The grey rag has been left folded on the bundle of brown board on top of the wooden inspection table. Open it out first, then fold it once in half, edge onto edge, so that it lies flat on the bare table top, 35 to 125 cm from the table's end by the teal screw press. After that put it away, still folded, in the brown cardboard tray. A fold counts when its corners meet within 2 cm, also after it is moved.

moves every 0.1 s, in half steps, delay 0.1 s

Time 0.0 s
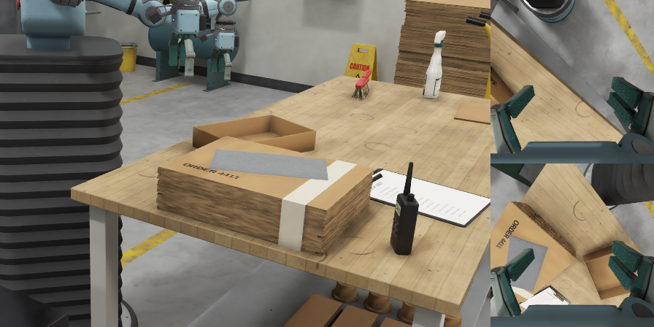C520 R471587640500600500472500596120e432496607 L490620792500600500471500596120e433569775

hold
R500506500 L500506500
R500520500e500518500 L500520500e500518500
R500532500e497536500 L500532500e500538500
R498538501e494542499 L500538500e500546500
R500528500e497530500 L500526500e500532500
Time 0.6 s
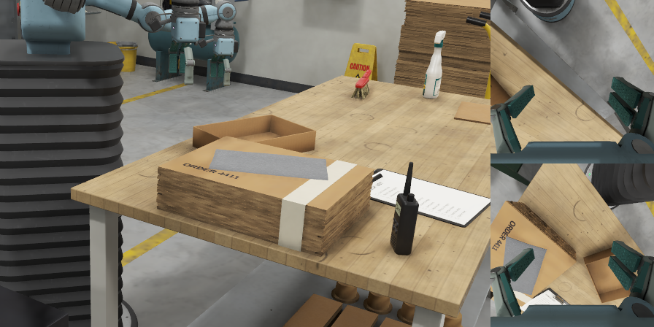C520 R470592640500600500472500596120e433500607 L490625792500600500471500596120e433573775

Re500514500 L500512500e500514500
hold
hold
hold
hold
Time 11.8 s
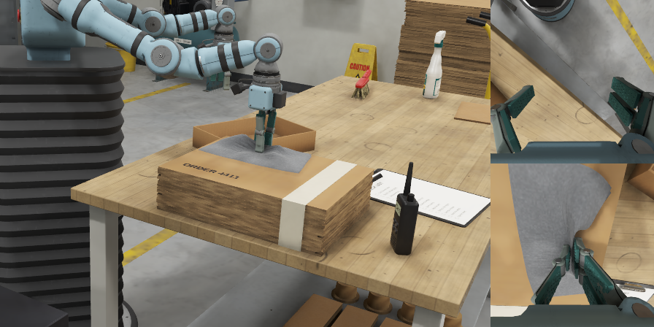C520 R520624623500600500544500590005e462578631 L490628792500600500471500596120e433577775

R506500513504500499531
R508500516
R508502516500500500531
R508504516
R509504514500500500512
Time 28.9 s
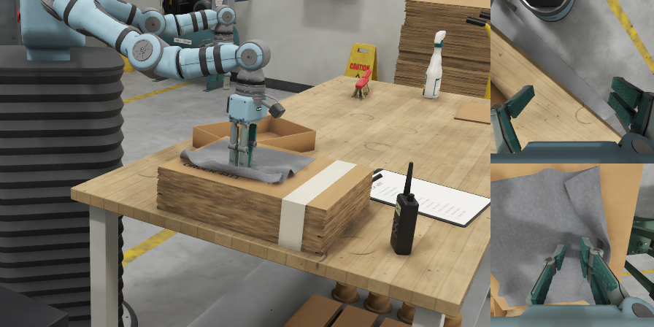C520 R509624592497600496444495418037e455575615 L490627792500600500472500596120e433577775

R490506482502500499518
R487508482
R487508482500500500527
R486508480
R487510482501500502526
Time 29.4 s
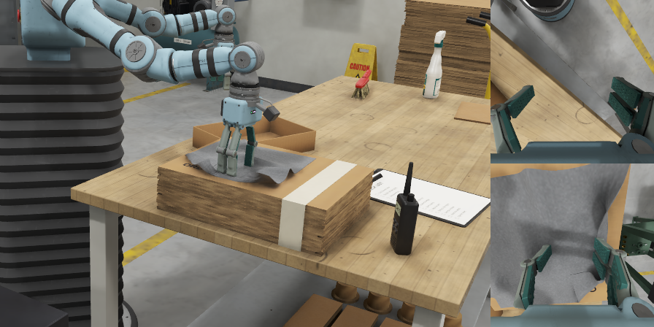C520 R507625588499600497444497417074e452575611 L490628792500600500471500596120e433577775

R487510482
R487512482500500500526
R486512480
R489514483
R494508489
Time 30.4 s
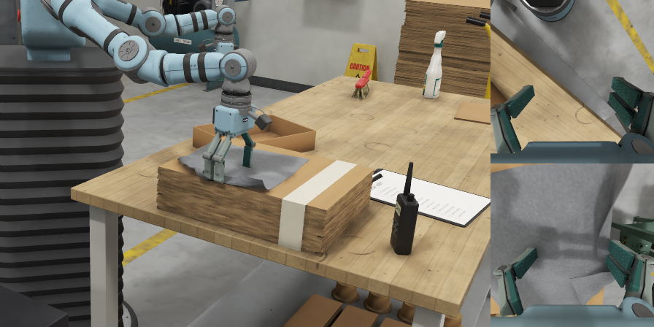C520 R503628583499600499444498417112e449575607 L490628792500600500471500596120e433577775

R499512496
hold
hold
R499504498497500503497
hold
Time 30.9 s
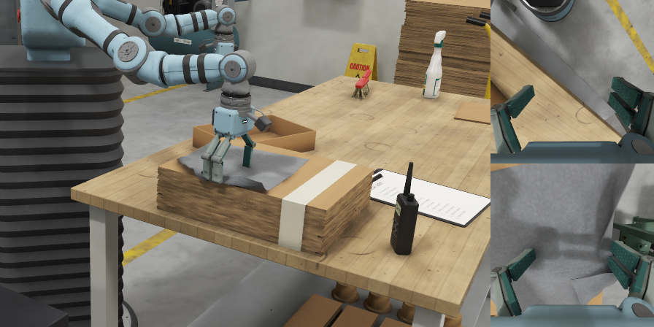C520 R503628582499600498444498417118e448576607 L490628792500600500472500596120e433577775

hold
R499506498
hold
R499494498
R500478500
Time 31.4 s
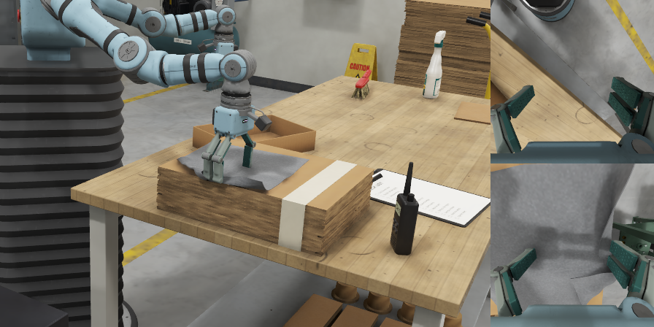C520 R503628582499600498444498417116e449576607 L490628792500600500471500596120e433577775

R508454506496502498500
R517432514492504494503
R532426526491504489500
R546428537490504482504
R554434543489504478500
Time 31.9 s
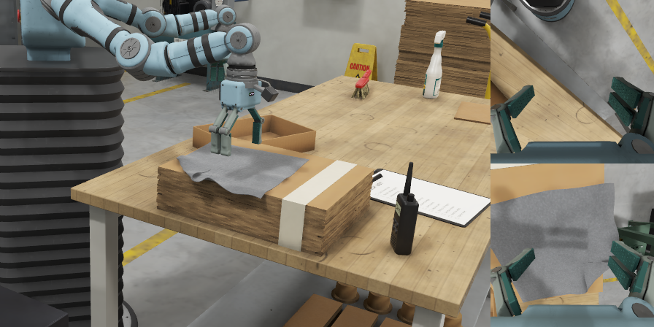C520 R506615585503600493442496419119e450574608 L490627792500600500472500596120e433577775

R556440542489504478500
R549448537491504479500
R536460527493504482500
R521476516495502488500
hold
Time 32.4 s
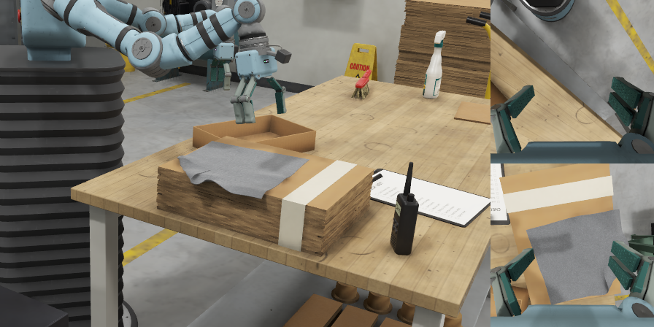C520 R520600595522596482438500421120e455573614 L490628792500600500471500596120e433577775

hold
R497502500500500500486
R485508497504504502500
R469514497507508505467
R455520496509510508500
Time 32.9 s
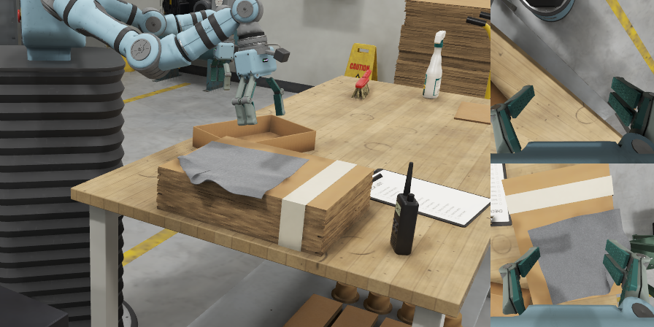C520 R518600595522596483436501423100e454574613 L490628792500600500471500596120e433577775

R451524494513512510471
R448526494515512511500
R448528494513512513465
R446528495511514514500
R446526495513514515467
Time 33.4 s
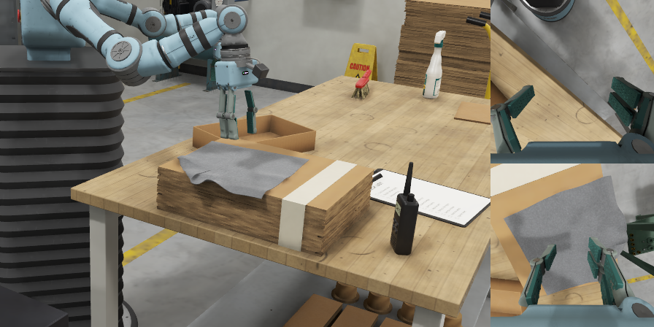C520 R505607594512599491428502430048e445576604 L490628792500600500471500596120e433577775

R448526494511512517500
R452528496510510518478
R458536496508510516500
R469544497506510516500
R483546498502506512500
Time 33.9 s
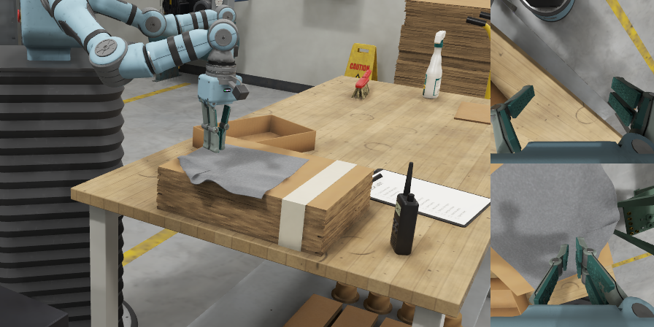C520 R493616592497600498421497439012e437575597 L490628792500600500471500596120e433577775

R494542502499502508500
R498532501
R498522501500500500514
R495510497
R489506493500500500526
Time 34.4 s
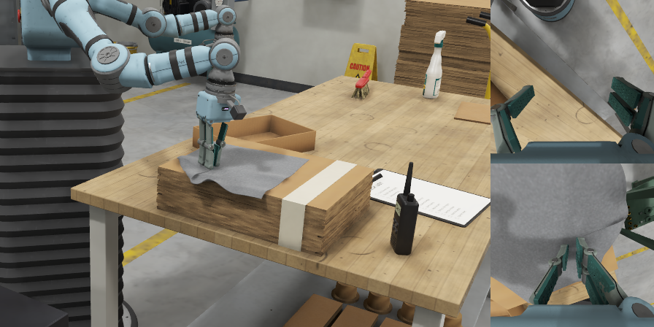C520 R491624592493600499420493440018e438579599 L490628792500600500472500596120e433577775

R488506492500500500500
R488506489502500499515
R487506487
R485506489502500499519
R485506489
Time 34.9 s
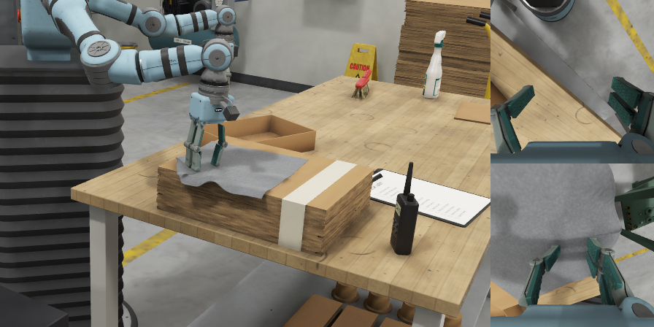C520 R488624590494600499420495440055e433577595 L490628792500600500471500596120e433577775

R485506489503500500519
R484506487
R485508489500500500519
R484510490
R484510490500500500519
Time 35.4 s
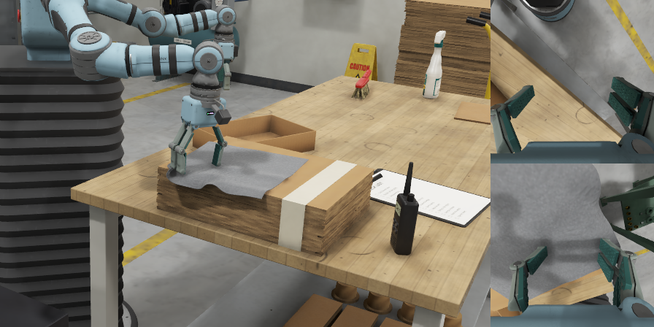C520 R485626587495600500420496440090e428572590 L490628792500600500472500596120e433577775

R484510490
R485512492
R489508493
hold
hold
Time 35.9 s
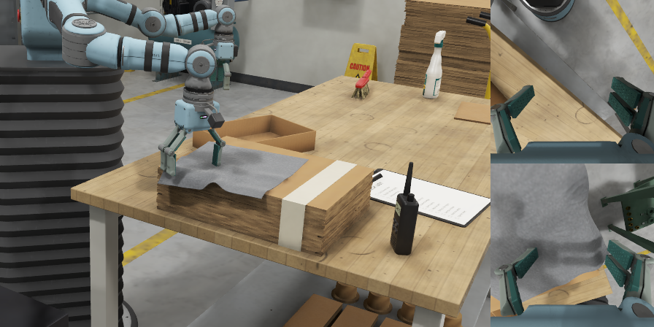C520 R482627585497600501420498440111e424565587 L490628792500600500471500596120e433577775

hold
R495506497
hold
hold
R496492498498500507500
R500474500498498510493
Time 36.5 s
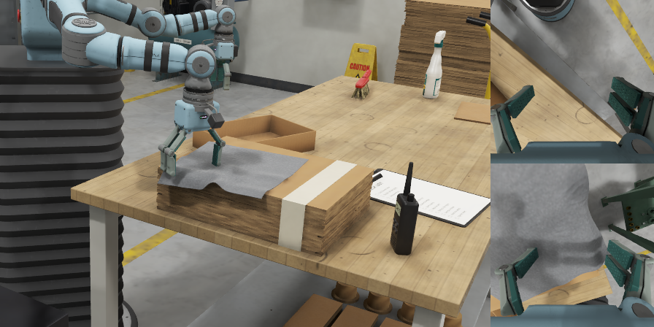C520 R482627585497600501420498440111e424565587 L490628792500600500472500596120e433577775

R520464515499492506500
R544464531502484499487
R564474549502476493500
R578484560501470489490
R584488563500470487500
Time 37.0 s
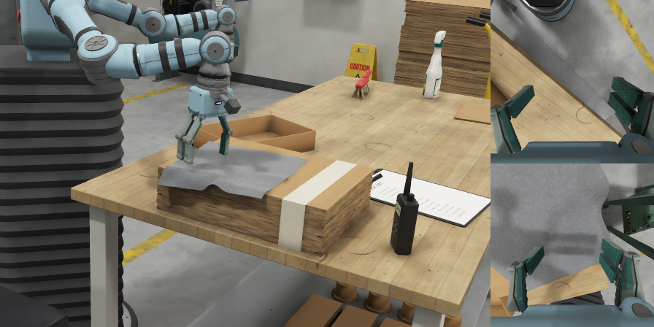C520 R490620591496600502427498431095e434575595 L490627792500600500471500596120e433577775

R585488562498470488492
R581496557498472491500
R571508551498474494500
R548522536496482498500
R521532516495492504500
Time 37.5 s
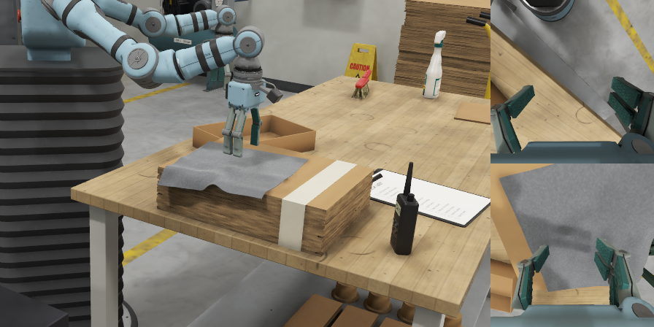C520 R509619605502600502446503416080e453579616 L490628792500600500471500596120e433577775

R507532505
R502524499
R502512499
hold
hold
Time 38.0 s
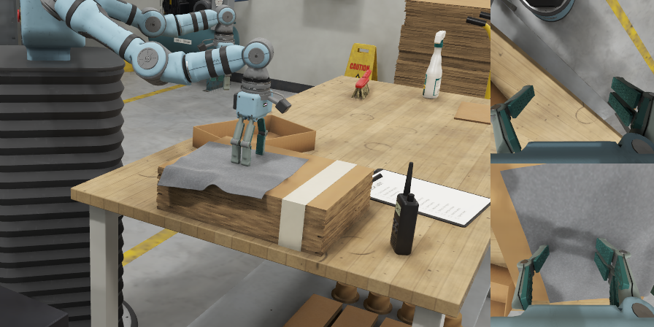C520 R514625608500600500451500413080e456580621 L490627792500600500471500596120e433577775

hold
R504508505500502500500
R509508511500504500500
R514506517500506500500
R519506523501508502500
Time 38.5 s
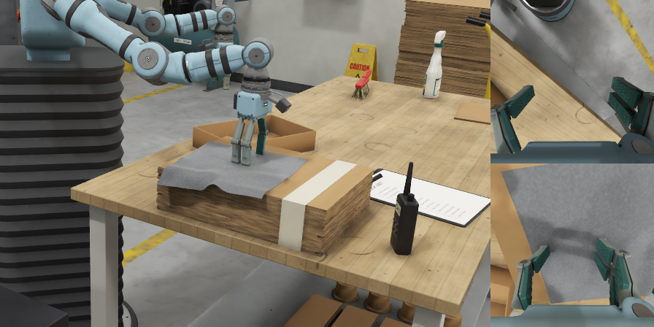C520 R514625609500600499450499414080e457580622 L490627792500600500472500596120e433577775

R522506526503508500500
R520506527502508499500
R519506526502508499500
R516506523502506499500
R514506517502504499500
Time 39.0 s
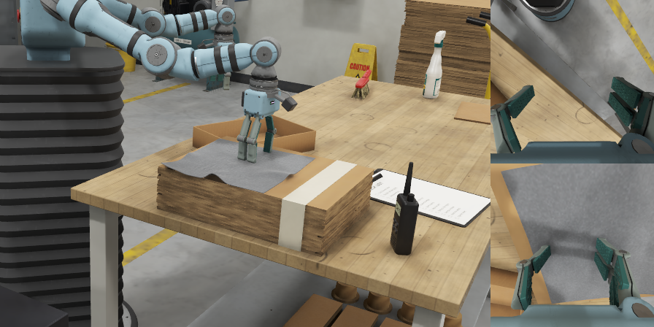C520 R518625614500600499444499417080e461577627 L490627792500600500471500596120e433577775

R510506509
R508502506502502499500
R504496505
R501480502502500496500
R502460499504500492515
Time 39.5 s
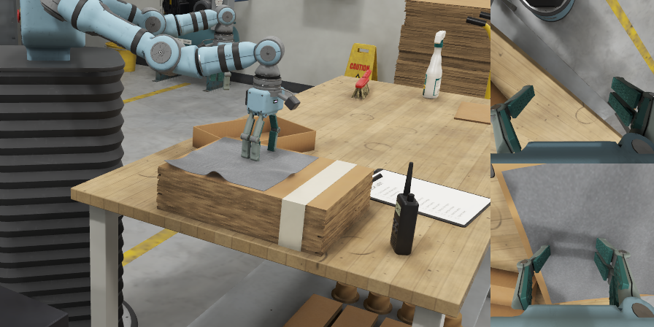C520 R520625618500600499442499419079e462576630 L490628792500600500471500596120e433577775

R504436499504498483500
R508418501506498476531
R511416501505496472500
R513422503506494469515
R510436502505494472500
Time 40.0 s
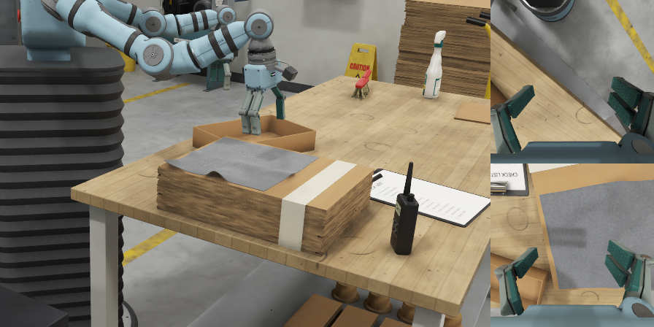C520 R522608618517598503444512418111e458577622 L490627792500600500472500596120e433577775

R508450501505496481500
R506472501504498489500
hold
R500498500
hold
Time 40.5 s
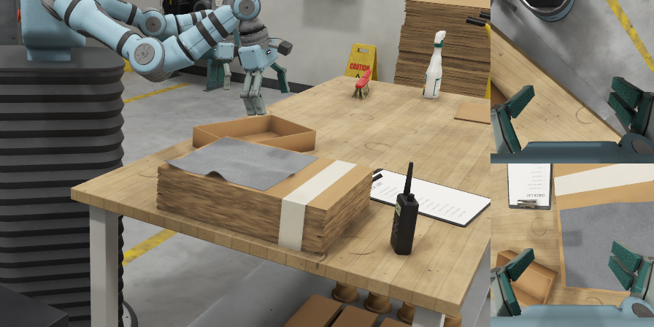C520 R524597618533594506449523417120e455577617 L490628792500600500472500596120e433577775

hold
hold
R499512508498498507488
R500528518497496515469
R500542528495494522500
R500550534492494525466
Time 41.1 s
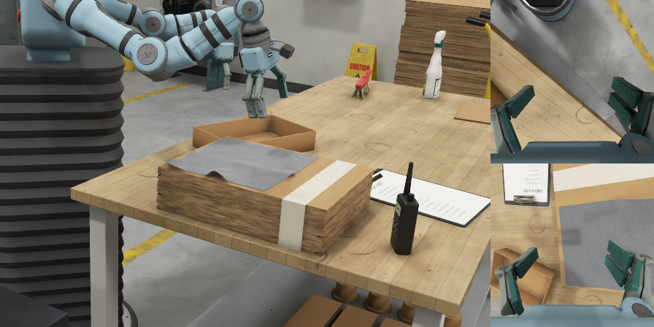C520 R524599619529595506449521416111e457577620 L490627792500600500471500596120e433577775

R498552535492494525500
R498556535494494524478
R499556527493494519500
R498556520494496515500
R499550511496498511500
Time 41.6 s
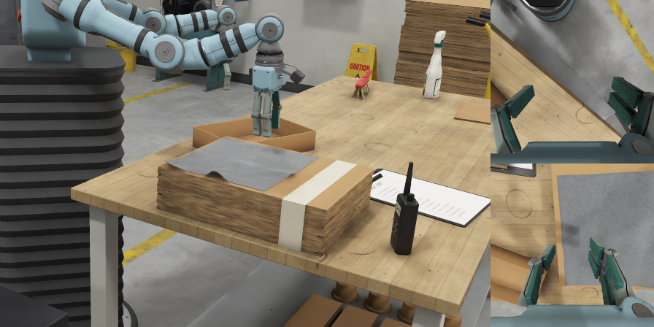C520 R524615628505600501452503412059e464575634 L490628792500600500471500596120e433577775

R501538504497500505500
R501528502
R500520500
R499510498
R499506498500500500500
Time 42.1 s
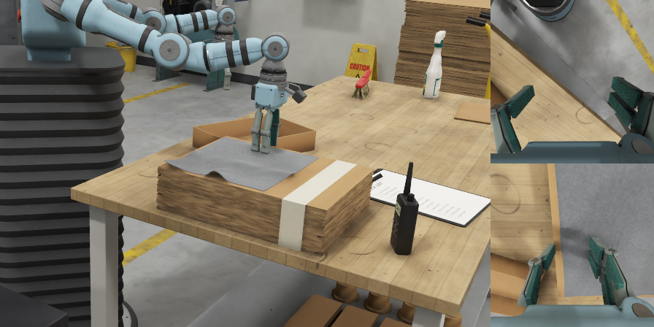C520 R524625630499600499453499412059e465575638 L490628792500600500472500596120e433577775

hold
hold
R499504496500500500493
R498504494500500500487
R496504493
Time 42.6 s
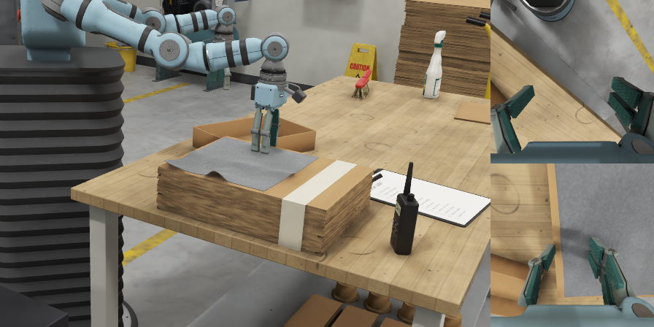C520 R523625630499600498453498412058e465575638 L490628792500600500471500596120e433577775

R495506488500500500491
R495506488
R497506490500500500490
R496506493501500502490
R496506493501500502490
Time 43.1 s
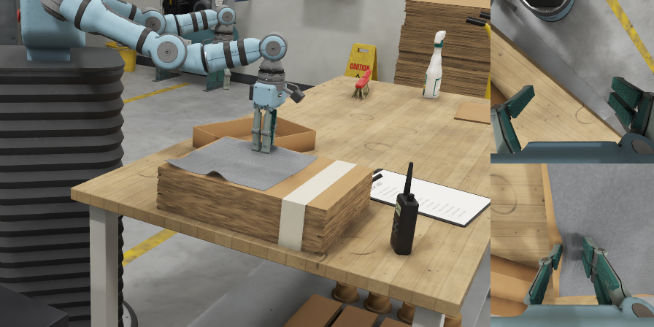C520 R523624628499600498453498412037e464576636 L490628792500600500472500596120e433577775

R496506493500500500496
R498506494500500500496
R496506493
R495506491500500500490
R497506490
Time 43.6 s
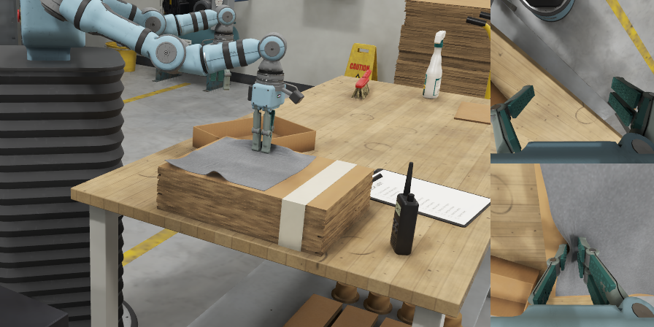C520 R522624626499600497453497412018e464577635 L490628792500600500471500596120e433577775

R496506493503500500495
R496506493
R496506493500500500495
R495506491
R495506491
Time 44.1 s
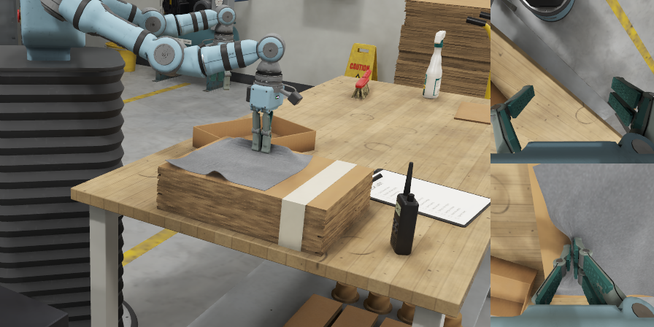C520 R521625625499600498453497412003e463578634 L490628792500600500471500596120e433577775

hold
hold
hold
R493492485502500499500
R488476473504502499500
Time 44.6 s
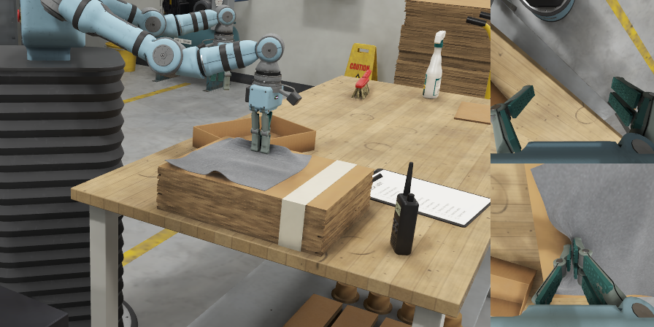C520 R520625624499600498453497412002e462578633 L490628792500600500471500596120e433577775

R481464464507502496500
R474458456509500495500
R469470450507500496500
R467484444506500498500
R466494440500500500500
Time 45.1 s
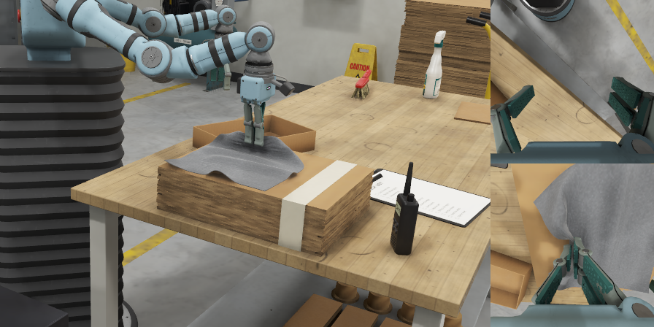C520 R515617614503600503452504412002e457578621 L490628792500600500472500596120e433577775

R465498438497500503500
R466500440495500504500
R467502442495500504500
R468506446495502504500
R470512452
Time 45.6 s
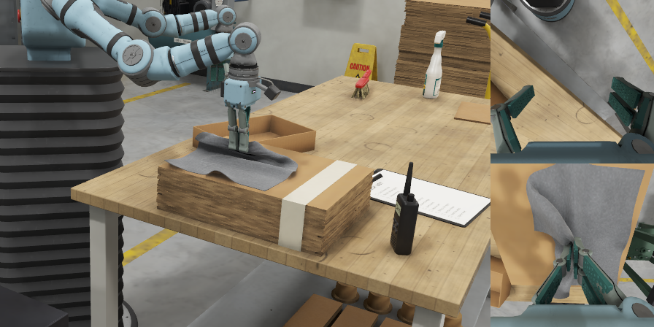C520 R506616597502600501452502412002e449577609 L490628792500600500471500596120e433577775

R477518459497500503500
R482522466
R483524470498500501500
R484522474498500501500
R490512485498500501500
